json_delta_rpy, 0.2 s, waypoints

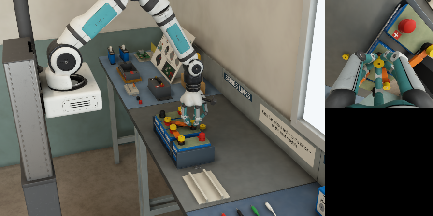R 558 -3 972, 0 0 -100, -95 31 0, 21, tips 0 -18 146, 17 -5 146, 11 15 146, -11 14 147, -18 -6 146. Base. Camera -42 -1555 1858, 26 86 -44, 95 -30 -3

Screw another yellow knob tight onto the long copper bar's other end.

{"arm": {"position": {"x": -0.1, "y": -0.1, "z": -2.6}, "rotation": {"roll": 0.5, "pitch": 0.0, "yaw": -11.0}, "grip": 0.04, "thumb": {"thumb_x": 0.0, "thumb_y": 11.7, "thumb_z": -6.2}, "index": {"index_x": -17.8, "index_y": 4.3, "index_z": -10.9}, "middle": {"middle_x": -13.0, "middle_y": -12.0, "middle_z": -10.0}, "ring": {"ring_x": 11.6, "ring_y": -15.2, "ring_z": -11.1}, "little": {"little_x": 16.3, "little_y": 7.5, "little_z": -10.0}}, "base": {"forward": -0.4, "left": 0.0, "turn_left": 0.0}}
